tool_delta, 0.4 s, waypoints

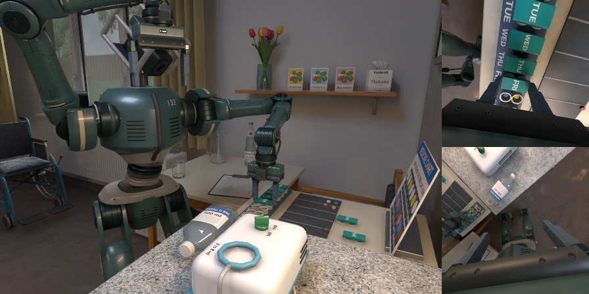R -140 2 694, 0 100 0, -83 0 -56, 110. L 146 384 893, 1 100 -1, 86 -1 -51, 55. Base. Camera 1287, 0 23 97, 100 0 0

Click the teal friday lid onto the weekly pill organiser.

R502499501500500500500 L501499514501500500489 B500500500
